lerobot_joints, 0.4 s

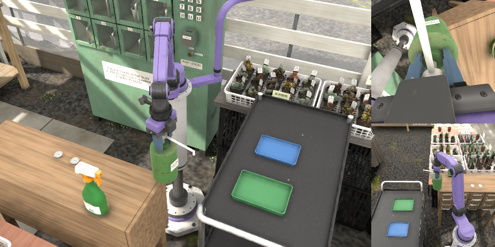R joints 25 -4 16 92 0 72 -54, 465 -190 1118, 0 0 -100, 55 -83 0, 35. Camera 1276 -399 1965, -70 25 -67, 35 94 -1
{"j1.pos": 25.2, "j2.pos": -4.2, "j3.pos": 15.8, "j4.pos": 92.3, "j5.pos": -0.2, "j6.pos": 71.9, "j7.pos": -54.4, "grip.pos": 37}

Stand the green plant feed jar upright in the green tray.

{"j1.pos": 16.1, "j2.pos": -7.2, "j3.pos": 17.6, "j4.pos": 90.8, "j5.pos": -0.1, "j6.pos": 71.7, "j7.pos": -42.4, "grip.pos": 27}
